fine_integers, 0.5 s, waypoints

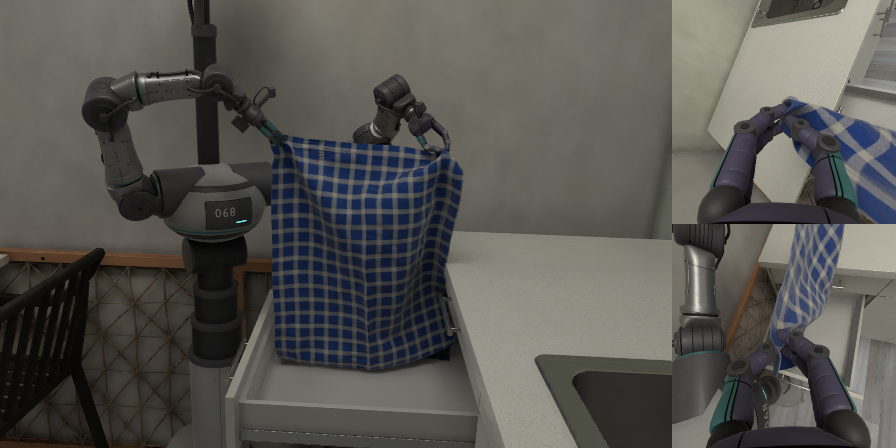R 226 75 1181, 9 73 -68, 97 -23 -11, 0, tips 0 -6 97, 8 -1 97, -8 0 98. L 412 363 1172, 73 30 -61, -15 -81 -57, 0, tips 0 4 96, 8 -2 98, -8 -2 97. Camera 1380 -451 1382, -83 48 -29, 49 87 2
22589,7519,118072,-19580,-14762,-7438,0,0,-574,9665,760,-139,9682,-760,41,9750,41198,36325,117211,-23935,5138,-9944,0,0,450,9604,760,-231,9760,-760,-178,9662

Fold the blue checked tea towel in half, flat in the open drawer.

29030,3529,110638,-20831,-15204,-7401,0,0,1425,8431,760,-1566,8758,-760,-1552,8822,47485,31977,109207,-24780,6320,-9688,0,0,-1315,8507,760,1291,8887,-760,1149,8916
